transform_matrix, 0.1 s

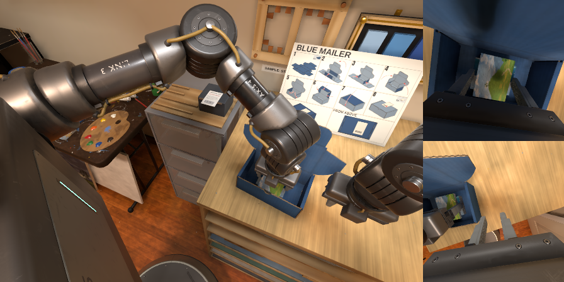R 548 -167 120, 25 8 -96, 31 -95 0, 30. L 543 0 22, 26 9 -96, 31 -95 0, 80. Base. Camera 205 -134 584, 39 52 -76, 77 -63 -3
right matrix: 0.915 0.314 0.252 0.548 0.303 -0.949 0.080 -0.167 0.264 0.003 -0.964 0.120; gripper: 0.030
left matrix: 0.915 0.311 0.257 0.543 0.298 -0.951 0.086 0.000 0.271 -0.003 -0.963 0.022; gripper: 0.080
base: 0.000 0.000 0.000

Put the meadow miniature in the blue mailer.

right matrix: 0.916 0.314 0.251 0.548 0.304 -0.949 0.080 -0.167 0.263 0.003 -0.965 0.120
left matrix: 0.915 0.311 0.257 0.542 0.298 -0.951 0.087 0.000 0.271 -0.003 -0.962 0.036
